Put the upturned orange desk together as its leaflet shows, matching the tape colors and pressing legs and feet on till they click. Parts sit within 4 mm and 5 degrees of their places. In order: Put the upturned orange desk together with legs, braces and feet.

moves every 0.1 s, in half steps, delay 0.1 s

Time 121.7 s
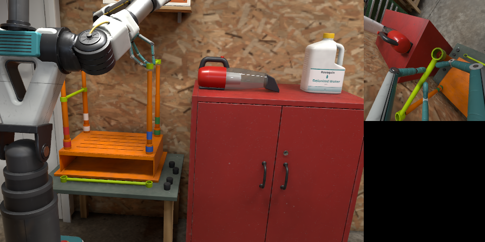C516 R466540611567574497426567507040t500499695i532522687m467523687e476465544

R496512499
R499512497
R499512497
R497512497
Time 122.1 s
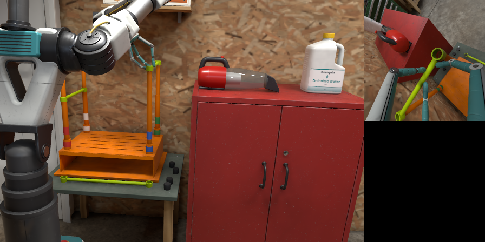C516 R466542611567574497426567507040t500499695i532522687m467523687e475465545

R497514497
R497512497
R499508497
hold
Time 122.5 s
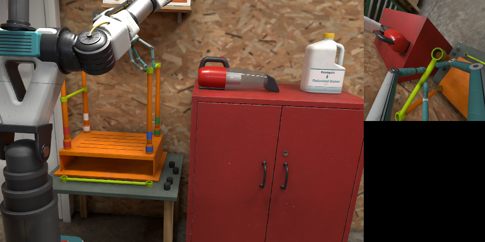C516 R466544611567574497426567507040t500499695i532522687m467523687e476466545

hold
R496498499
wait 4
R497496497
hold
hold
R497510497
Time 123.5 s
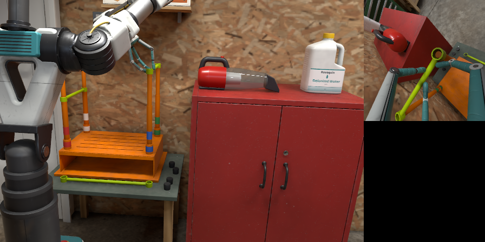C516 R466545611567574497426567507040t500499695i532522687m467523687e476466546

R499528497
R499556497
R499576497e501534523
R499590497
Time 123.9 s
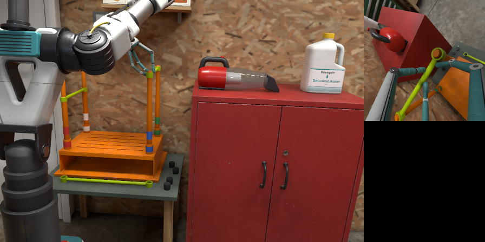C516 R466550611567574497426567507040t500499695i532522687m467523687e476468547

R497596497
R499598497
R499596497502500501500
R499592497e498546527
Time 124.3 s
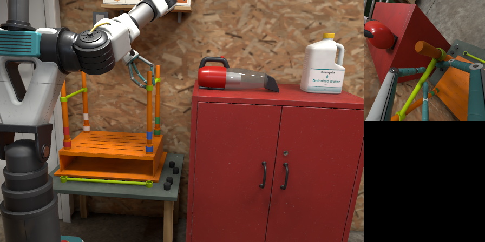C516 R466566611567574497426567507040t500499695i532522687m467523687e476474551

R497584497
R497564497
R499546497
R499528497
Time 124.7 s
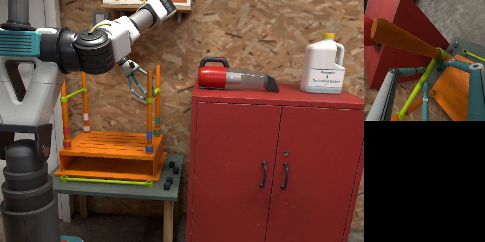C516 R466579611567574497426567508040t500499695i532522687m467523687e475481555

R499516497
R496508499
hold
hold
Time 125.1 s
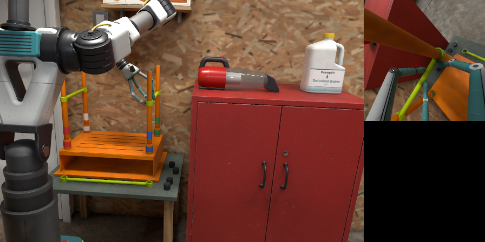C516 R466582611567574498426567508040t500499695i532522687m467523687e475483556

hold
Rt500465504i493493498m507491498
R496500499t500473502i485489495m515487495
R494500498t500485500i479487492m522485492
R494502498t500506497i485491495m516489494
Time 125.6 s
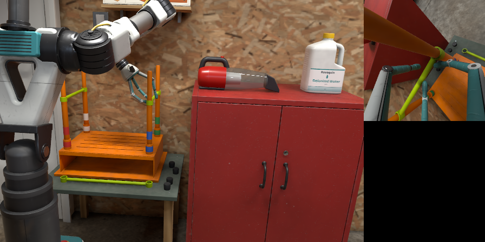C516 R465582611567574498426567508046t500474698i526516685m473518685e475483556

R494502498t500505497i494496498m507494497
R494500498t500499498i501499499m500498498
R488492498t500496499i504501502m497500501
R479482500t500496499i504502502m496501502
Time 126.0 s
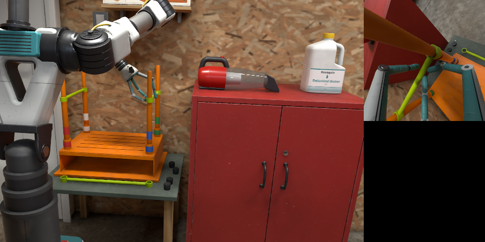C516 R465583611567574498426567508022t500478694i513508680m487509680e475484557

R466470500t500496500i504503503m495501503
R454464500499496502500t500496500i503502502m496502502
R448468498498490506500i503502501
R444476499498482512500t500489495i514508503m486508503e493484496
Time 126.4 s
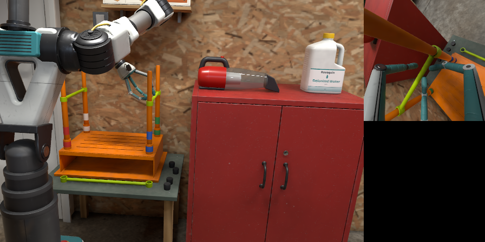C516 R461580611567574498426567508033t500473693i518511683m482510683e472482557

R442490496498474518500t500491501i511506503m490506503
R442502496499466523500t500498501i503501501m497501501
R442510496498462527500t500499495i504502501m496502501
R442514496497458528500
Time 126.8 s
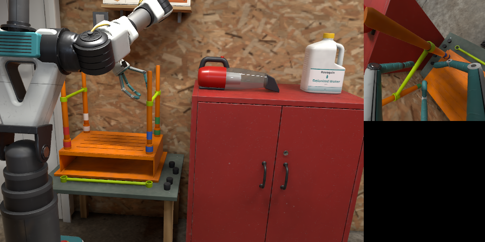C516 R452578612560580505420561498055t500464693i529517685m472516686e473480556

R442514496499458529500
R442516496499458529500
R444516497499458529500e547516479
R444516497497456530500e545516479
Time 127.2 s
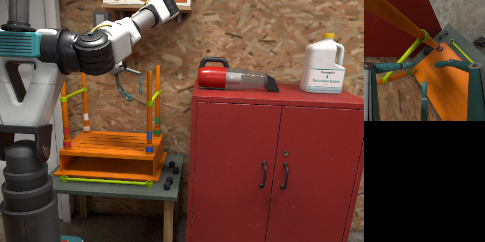C516 R442581612545588516415548479061t500463686i532518686m468518686e479481553

R446516499497456530500e549522478
R444518497497456530500e548528480
R446518499499458529500
R446518499499458529500
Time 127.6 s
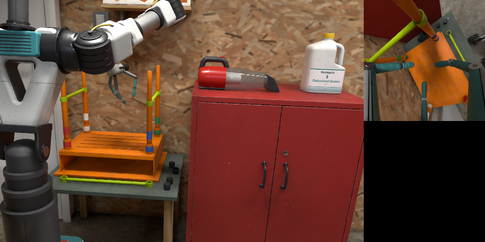C516 R432585612526594523416534458061t500463686i532518686m468518686e486484550

R446518499499458529500
R448522498499458529500
R450526492502458528500
R456534486504458527500
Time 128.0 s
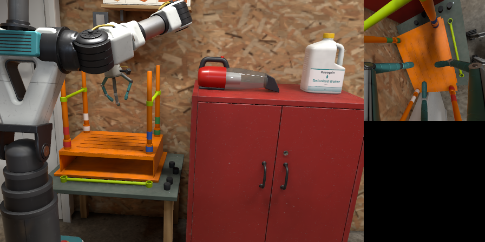C516 R423588613506597525423521439061t500463686i532518686m468518686e492489547

R462542480509458526500
R469552473511456525500
R476562463514456521500e556562463
R483570455519458519500
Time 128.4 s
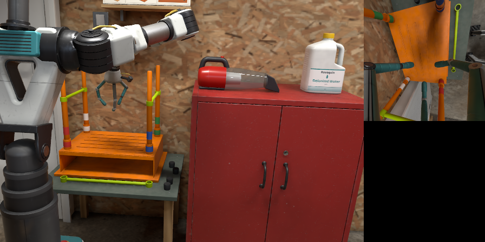C516 R416594611489596527435514425061t500463686i532518686m468518686e499497544

R488578446522458517500
R492584441524458516500e566602439
R495588437526458517500e565616428
R497590438527460515500
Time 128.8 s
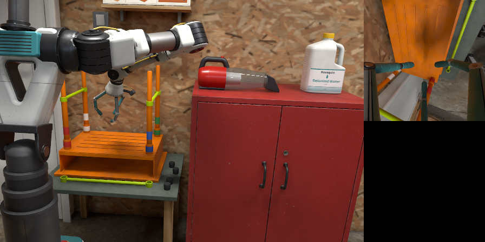C516 R412605605473591531452516413061t500463686i532518686m468518686e508508538

R497588438528464511500
R499586439528470505500
R497584438526476498500
R498582441526482491500
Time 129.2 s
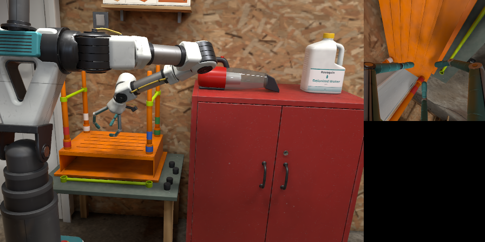C516 R411620595459583537472527408061t500463686i532518686m468518686e515525527

R497578442524488483500
R499576445526496477500
R498572447526502471500
R497572449526508464500
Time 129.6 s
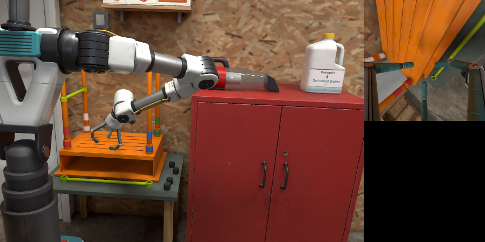C516 R411633586461581545482541411061t500463686i532518686m468518686e516538522

R496570448527512460500
R495570450527516460500
R495568450527516460500e430618515
R499568451527516460500e425622505
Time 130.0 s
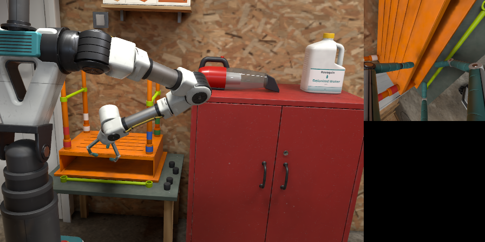C516 R412643580477580556487554417061t500463686i532518686m468518686e509553525

R499566458524514464500
R498562468520512471500
R499556485512508481500
R499550497
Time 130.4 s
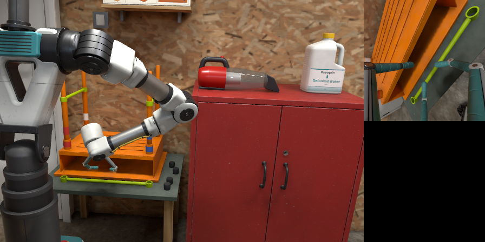C516 R414655574499573568493568427061t500463686i532518686m468518686e498571526

R499534504504502495500
R499518504
hold
hold
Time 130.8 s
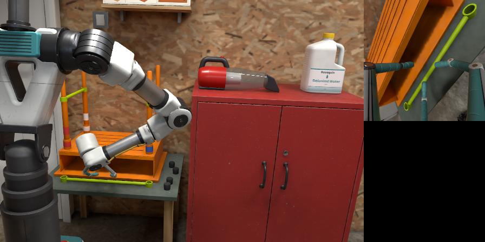C516 R414661574504571571495571430061t500463686i532518686m468518686e494576526

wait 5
R500498500
hold
hold
R501512503
R501528509
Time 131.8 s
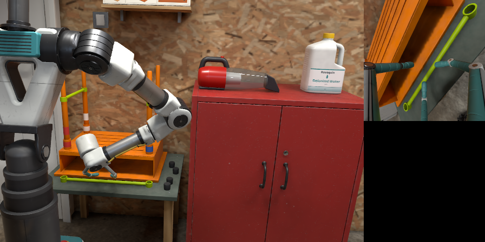C516 R414662574504571571495571430061t500463686i532518686m468518686e494576526

R502548513
R501560515498500499500
R500560515e482514505
R500552513e482512505
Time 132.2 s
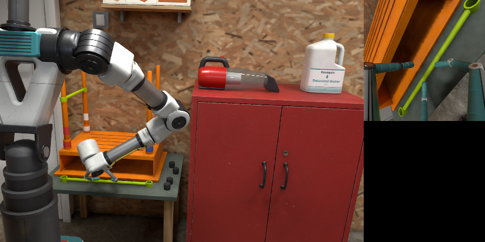C516 R415669576504571571495571429061t500463686i532518686m468518686e492577526

R501534511e487506506
R501520511
R499508510500500500500
R499502510
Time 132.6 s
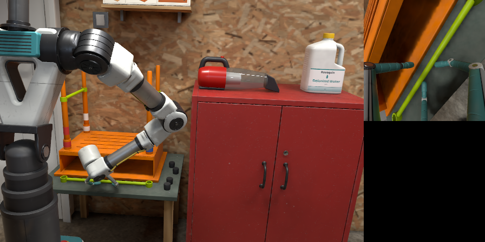C516 R415675578505571570495570429061t500463686i532518686m468518686e490579527

hold
hold
hold
hold
hold
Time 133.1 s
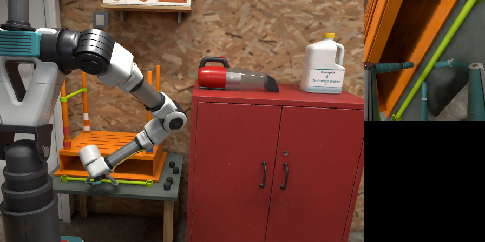C516 R415675579505571570495570429061t500463686i532519686m468519686e489579527

Rt500505505
hold
Rt500506505
Rt500506504
Rt500506504
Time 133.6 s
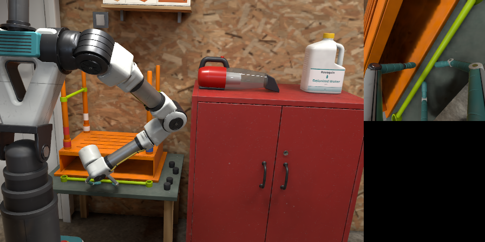C516 R415675579505571570495570429058t500468691i532519686m468519686e489579527

Rt500507503
Rt500510501
Rt500512500
Rt500513499
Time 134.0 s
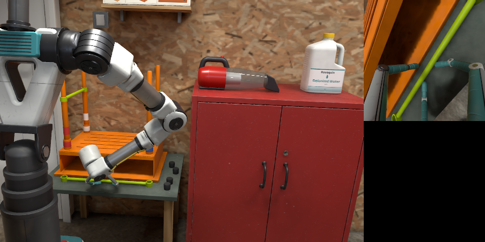C516 R415675579505571570495570429052t500478695i532519686m468519686e489579527

Rt500513498
Rt500514498
Rt500514497
Rt500514497
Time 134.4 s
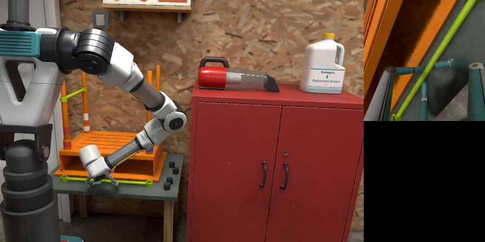C516 R415675579505571570495570429040t500494694i532519686m468519686e489579527

Rt500515496
R499500497i500498500m500497500
R499492496t500512495i500496500
R499478496
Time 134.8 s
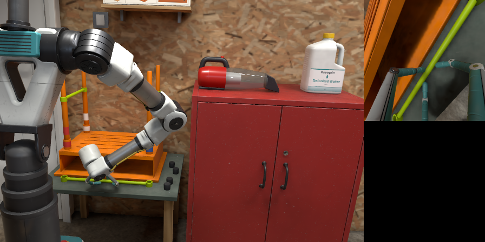C516 R415675580505571571495571429039t500498695i532521686m468521686e490579527

R496456499499498497500
R490432505497496495500
R477408512491492489500
R465390516487488483500e499452550
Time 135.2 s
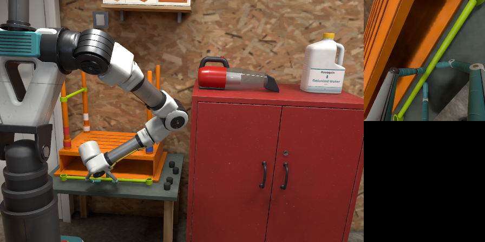C516 R415670579505571570496570429040t500500695i532522687m468523687e491577528

R453376523480482477500e484442570
R446370525476478471500e469434585
R441366527474476469500e456430591
R441364527473476466500
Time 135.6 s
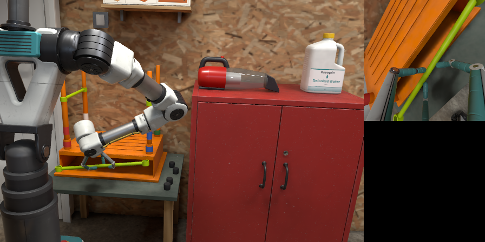C516 R410655582507576565507565424040t500500694i532522687m468523687e489569537

R447364529474476469500
R456366532478478472500
R471368539481480475500
R484372543484484478500
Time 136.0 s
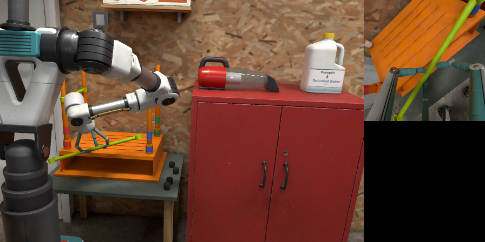C516 R401633587513583554529549418040t500500694i532522687m468523687e481558551

R499374550487486481500
R512376554490490484500
R527378559495492488500
R541380563499494491500
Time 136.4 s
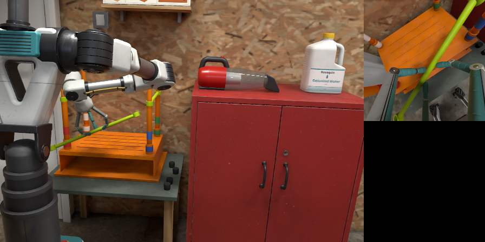C516 R400614594518585549541539417040t500500694i532522687m468523687e478544558

R548382566500496494500
R553384570502496494500
R553384570502498494500
R553384570502498494500
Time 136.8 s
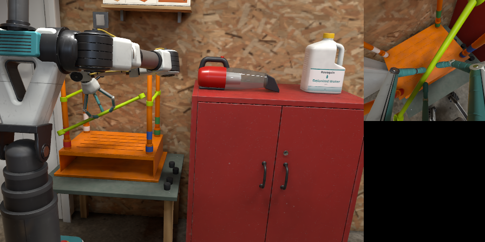C516 R408596604520585549545536418040t500500694i532522687m468523687e484531558

R551384571503500497500
R548386574504500499500
R542390579508502502500
R535394582508506507500
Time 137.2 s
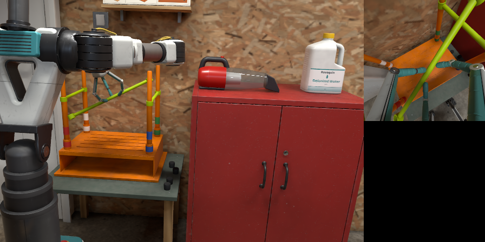C516 R415580614521584550546536419040t500500694i532522687m467523687e489521556

R525398586513510512500
R518402590515514518500e503468497
R509408595518516523500e498474499
R502412599521520528500e492478504
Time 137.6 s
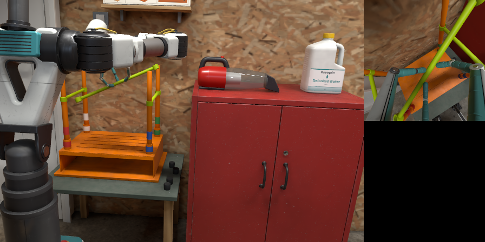C516 R421563630519582553540543419040t500500694i532522687m468523687e490514555

R494416603521522532500e484488510
R489418606524524535500
R487418607524526535500
R487420605524526535500
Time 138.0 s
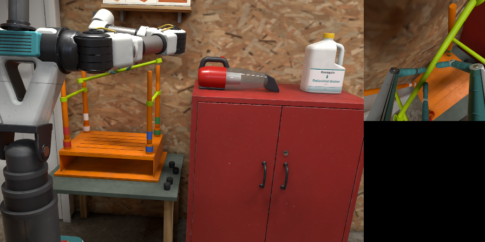C516 R420549646512579560523557421040t500500694i532522687m468523687e488511556

R488428597523524533500
R490440583520520529500
R492468558514514521500
R493494534511508512500
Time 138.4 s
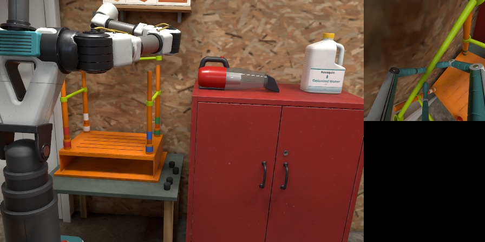C516 R418538663507573568501568426040t500500694i532522687m468523687e482511559

R496506513
R497506503
R498500499502500501500
hold
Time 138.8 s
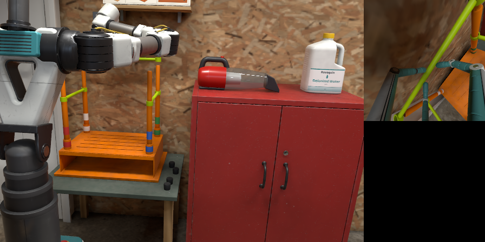C516 R418538668506571570495571429040t500500694i532522687m468523687e481512560

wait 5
R497496497
hold
hold
R497498495
R496504492502500501500
R499508491504502501500
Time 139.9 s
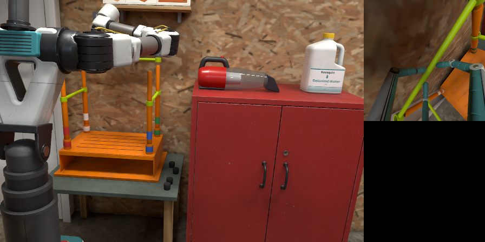C516 R418538668505571571495571430040t500500694i532522687m468523687e481512560

R498512493
R499512496
R499512497
R499512497
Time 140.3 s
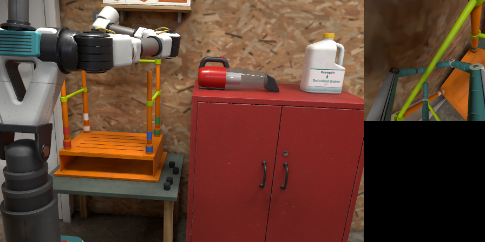C516 R418540667505570572494572431040t500500694i532522687m468523687e482514560

R499512497
R497512497
R497512497
R497512497
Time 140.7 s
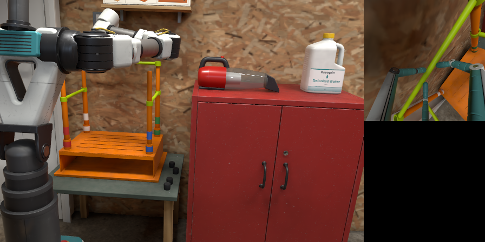C516 R418542667505570572494572431040t500500694i532522687m468523687e483515560

hold
hold
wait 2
R499500497
R499504497
